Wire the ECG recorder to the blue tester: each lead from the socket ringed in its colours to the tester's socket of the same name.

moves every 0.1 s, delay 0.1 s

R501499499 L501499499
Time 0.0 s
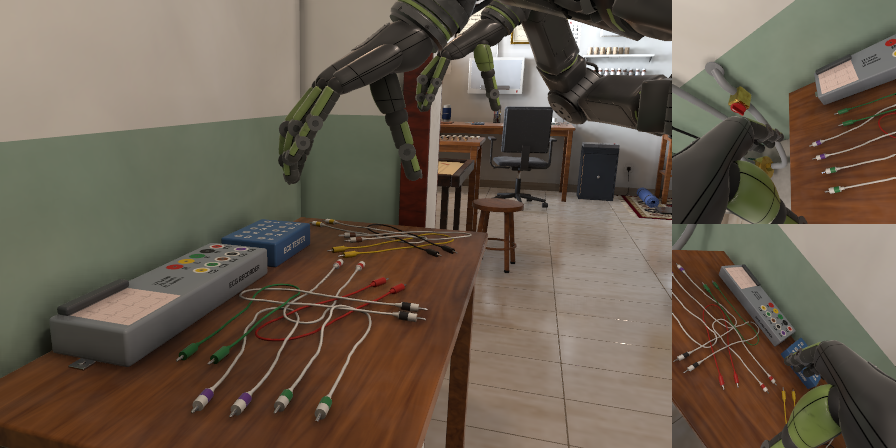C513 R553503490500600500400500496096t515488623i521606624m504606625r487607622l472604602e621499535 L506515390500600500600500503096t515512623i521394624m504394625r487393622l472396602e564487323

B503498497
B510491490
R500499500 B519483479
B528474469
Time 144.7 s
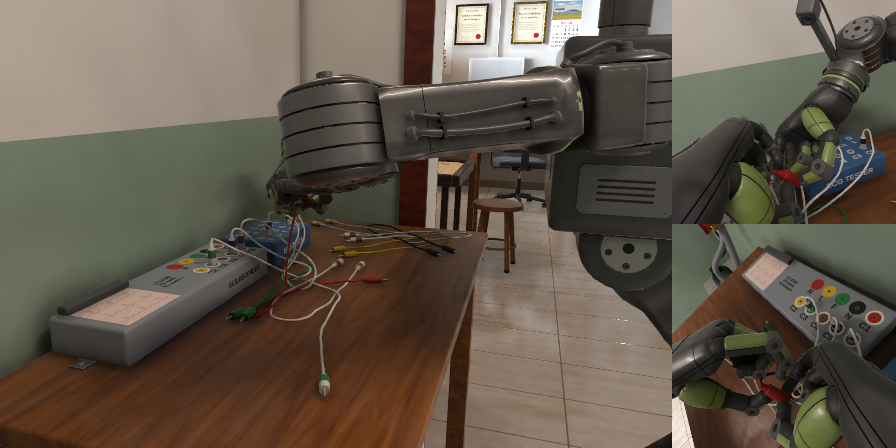C513 R491548491558551437419546463001t517535605i519557607m507545563r490542556l478542551e554508559 L488544492487575564585542469011t517472606i518434607m506456573r490460566l479461560e501507379

Li500505500
Lt500502500i500505500
Li500505500
Rt503508497i502492495r500501500 Li500505500
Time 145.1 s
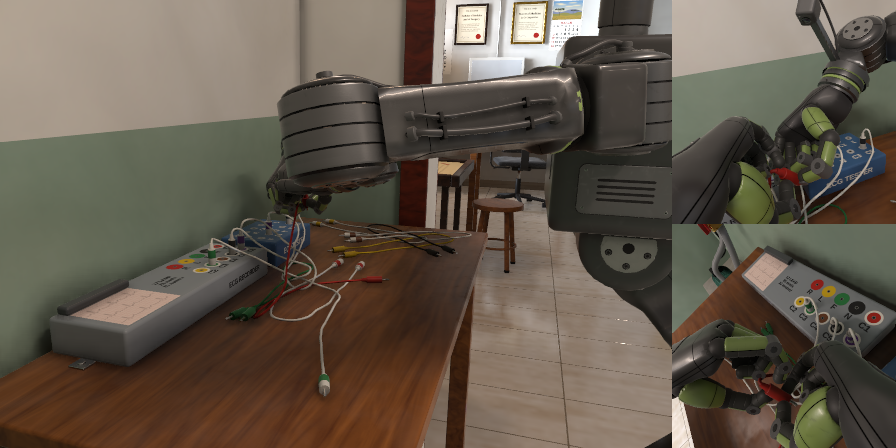C513 R491548492558551437419546463001t517535605i519557607m507545563r490542556l478542551e554508559 L488544492487575564585542469006t517469607i518439608m507457573r490460566l479461560e501507379

Li500505500
Li500505500
Li500505500
Lt500497499i500502499
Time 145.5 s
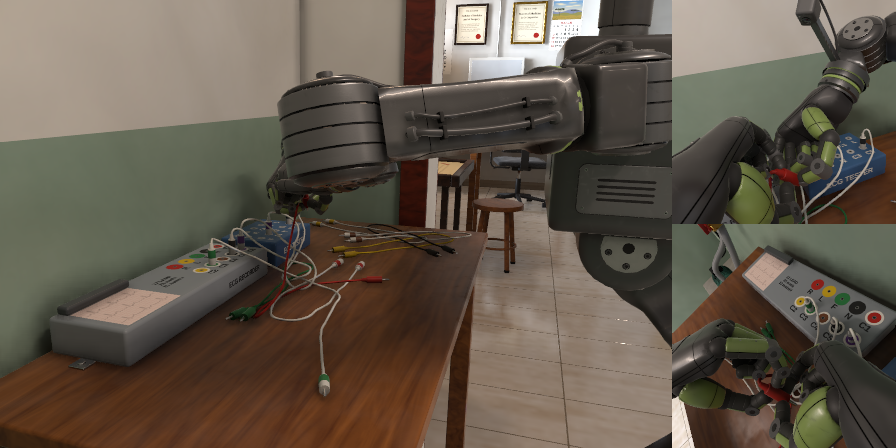C513 R491548491558551437419546463001t518535606i520556607m507545563r490543556l478542551e554508559 L488544492487575564585542469005t517471607i519445608m507457573r490460566l479461560e501507379

Lt501491497i502507495m500500499r500500498l500500498
Lt502483493i503514490m500500497r500500497l501500497
Lt503479489i504518486m500500497
Li503519486m500500497r500500497l501499497
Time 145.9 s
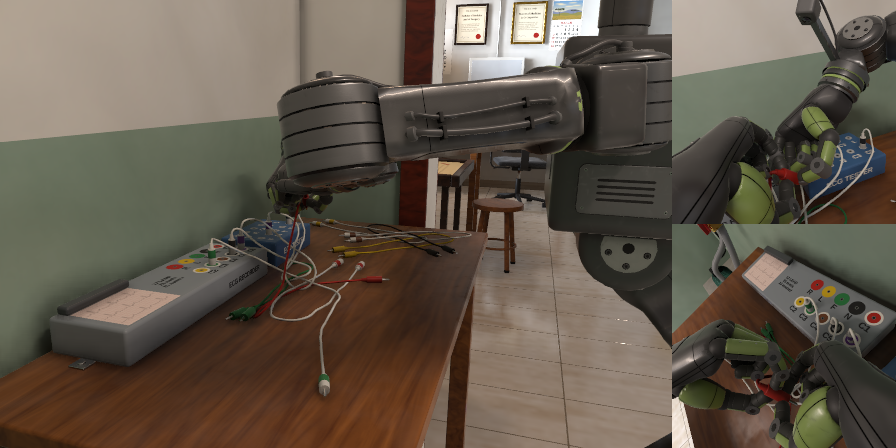C513 R491548492558551437419546463001t518535606i520556606m507545563r490543556l478542551e554508559 L488544492487575564585542468001t518468607i520446608m507457571r490460564l479461558e501507379

Lt502480487m500500497r500500497
Lt502480487i504520486m500500497l500500498
L500500501500499500500m500500497r500500497l500500498
hold
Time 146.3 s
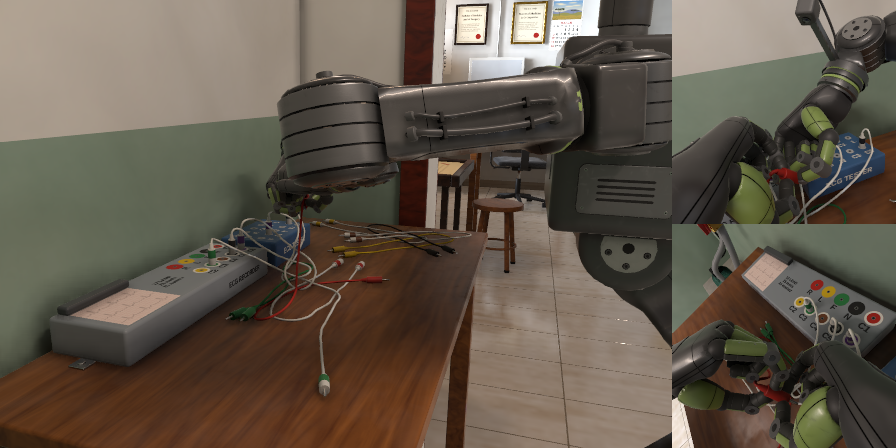C513 R491548492558551437419546463001t517535606i520556606m507545563r490543556l478542551e554508559 L488544492487575564585542468001t518467607i519446608m507456567r491460561l479460555e502507379

Lt503479487m500499498r500499497l500499498
hold
hold
Li505521485m500500498r499499498l500499498
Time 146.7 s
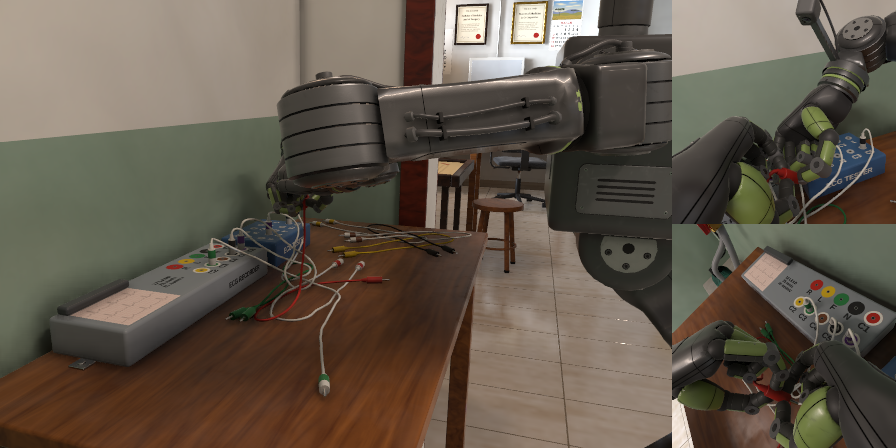C513 R491548492558551437419546463001t517535606i520556606m507545563r490543556l478542551e554508559 L488544492487575564585542469001t518467607i519446609m507455564r491459558l479459553e501507379

L501499500
hold
hold
hold
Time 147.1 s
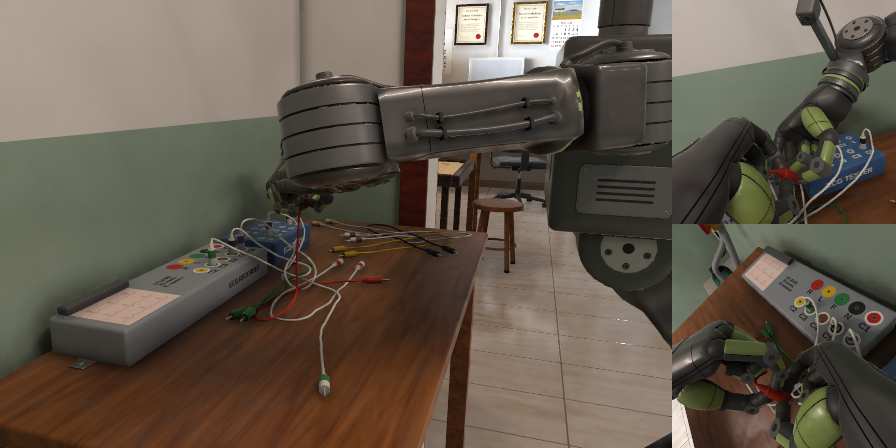C513 R491548492558551437419546463001t517535606i520556606m507545563r490543556l478542551e554508559 L488544492486575564585542469001t518467607i519446609m507455562r490458556l478458551e501507379

Lt503480488i505520486m500500501r500499500
Lt502486493i503512491m500500504r500500503l500501501
Lt500496497i500498497m500501506r500501504l501502505
Lt500503500i499490499m500501509r500502508l501502508
Lt500505501i499490500m500501508r500501504
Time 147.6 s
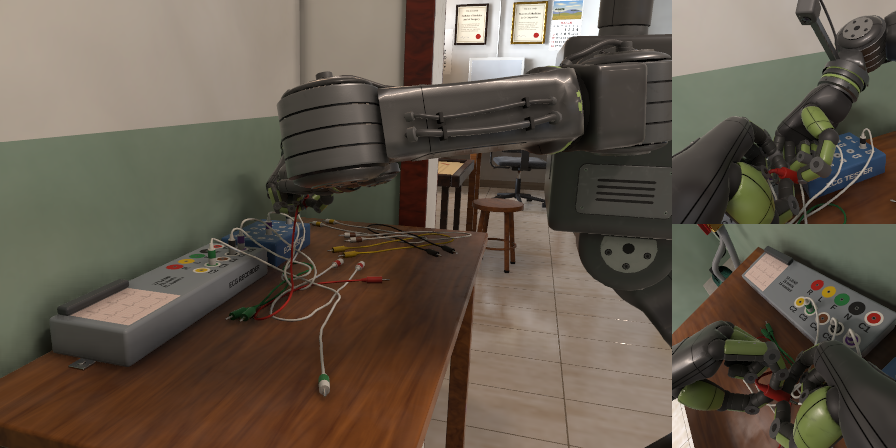C513 R491548492558551437419546463001t517535606i520556606m507545563r490543556l478542551e554508559 L488544492487575564585542469001t517466607i519444608m507456567r490459559l479460554e501507379

Li499491500m499500507r500500502
Ri500493497 Lt500503499i499497500m499499507r500500502l500500502
Lt500500499i500501500
Li500502500r500500502
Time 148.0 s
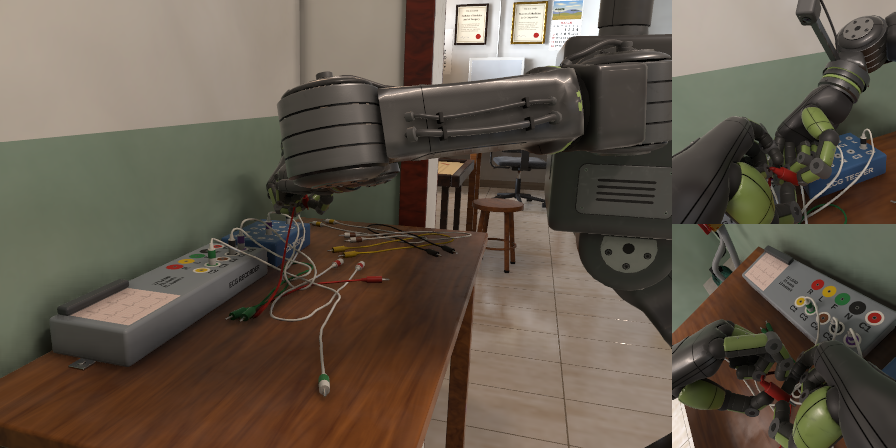C513 R491548491558551437419546463001t518535606i519556607m507545563r490543556l478542551e554508559 L488544492486575564585542469011t517472607i517434608m506457574r490460564l479461559e501507379

Lt500499500m500499503r500500502
Lm500499502
L502499502
L502499503m500500501
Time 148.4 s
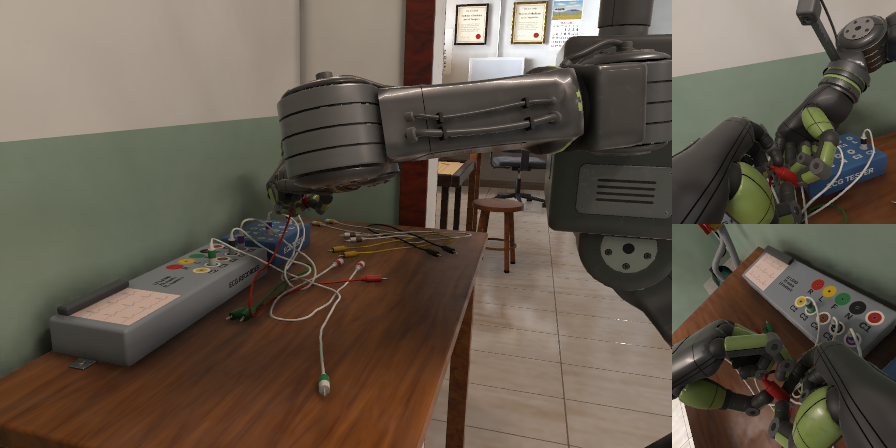C513 R491548491558551437419546463001t518535606i519557607m507545563r490543556l478542551e554508559 L488544492486575564585542469010t517471607i518435608m506456576r490460566l479461560e501507379

hold
Lm500501500
Lt500498500i500502500
Rt502509496i502491496 Lt500495500i500505500m500500499
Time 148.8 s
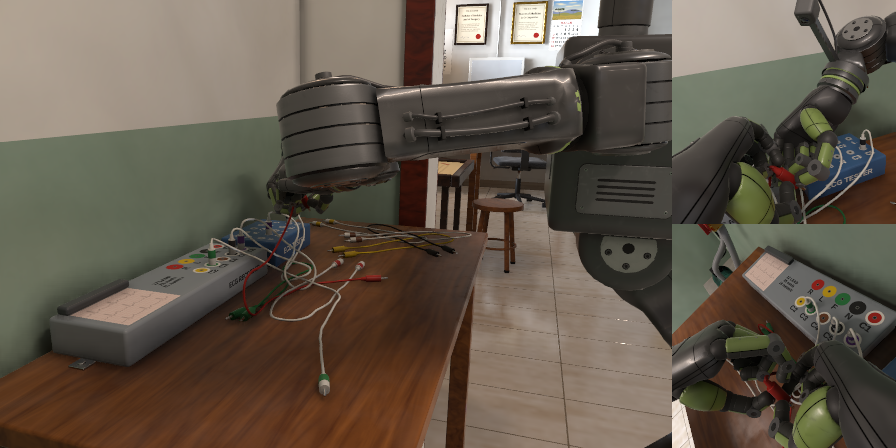C513 R491548491558551437419546463001t518535606i518557608m507545563r490543556l478542551e554508559 L488544493486575564585542469009t517470607i518436608m506457576r490460566l479461560e501507380

Lm500500499
Lt501501500i501505500
Rt500510495i501491494 Lt501500499i501502499
L501499501t501496497i501505497m500500498r500500498l500500498
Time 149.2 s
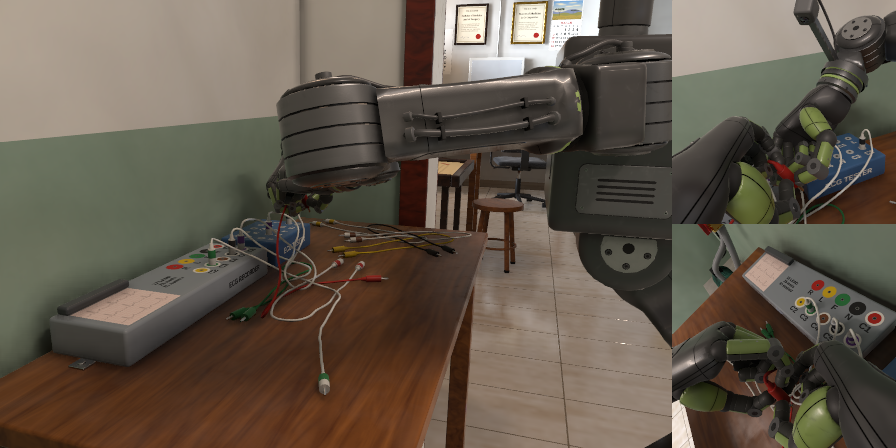C513 R491548491558551437419546463001t518535606i519557608m507545563r490543556l478542551e554508559 L488544493486575564585542469005t517469607i518440608m506457574r490460566l479461560e501507380

Lt501494497i501505497m500500497r500500497
Lt500494497i500506497l500500497
Lt500494498i501506498m500500498r500500497
Lt500493497i501506497m500500498r500499498l501499498
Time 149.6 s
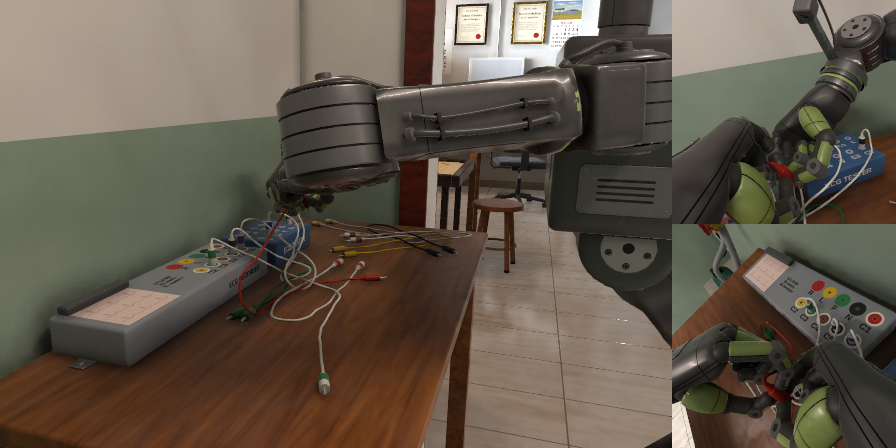C513 R491548491558551437419546463001t516535606i518557608m507545563r490543556l478542551e554508559 L488544493487575564585542469003t518467606i518442607m506457571r490460563l478461557e501507380

Lt500492497i501507497r500499498
Lt501491496i501508496m500499498l500499499
Ll500500499
Lt501490495i502508496r500500499
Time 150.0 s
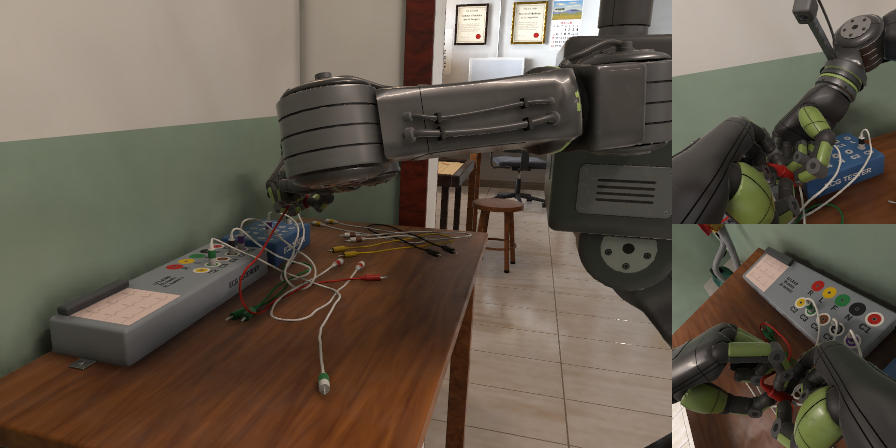C513 R491548491558551437419545463000t516536605i518557608m507545563r490543556l478542551e554508559 L488544493487575564585542469002t518467606i519443607m506456568r490459561l479460556e501507380

hold
Lt501488494i502509495m500500499r500499499l500500499
Rt504509496i502491495
Lt501487494i501511495r500499499
